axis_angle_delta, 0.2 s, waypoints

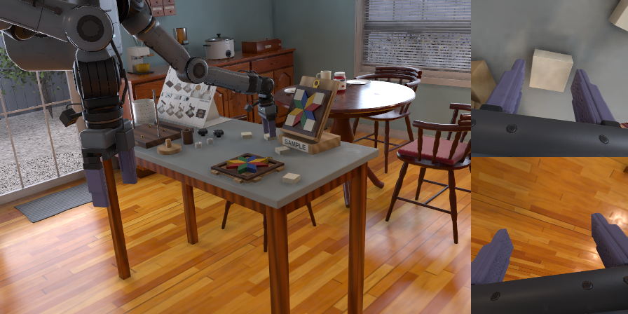R 356 -448 280, 0 0 -100, 0 100 0, 94. L 391 725 31, 7 5 -100, -56 83 0, 56. Base. Camera 806 -1134 607, -28 90 -34, 96 27 -7

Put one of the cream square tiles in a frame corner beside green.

right position: 0.0 0.0 0.0
left position: 0.0 0.1 -0.5; rotation: 0.84 -0.51 0.15 0.1
base: 0.0 0.0 0.0
